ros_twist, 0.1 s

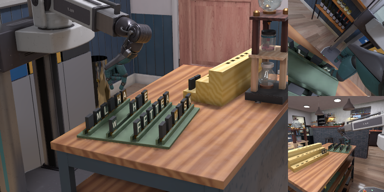R 465 -228 101, 5 0 -100, -100 -3 -5, 8, tips 15 29 121, 15 69 123, 7 36 87, -8 31 78, -18 32 70. Camera 1322 -1744 664, -42 85 -33, 90 42 -5

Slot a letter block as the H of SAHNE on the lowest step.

twist: {linear: {x: 0.000, y: 0.000, z: 0.000}, angular: {x: 0.00, y: 0.00, z: 0.00}}
gripper: {position: 0.000}
thumb: {thumb_x: -0.002, thumb_y: 0.058, thumb_z: -0.020}
index: {index_x: -0.003, index_y: -0.049, index_z: -0.017}
middle: {middle_x: 0.002, middle_y: -0.010, middle_z: -0.018}
ring: {ring_x: 0.000, ring_y: 0.000, ring_z: -0.018}
little: {little_x: -0.001, little_y: -0.011, little_z: -0.025}
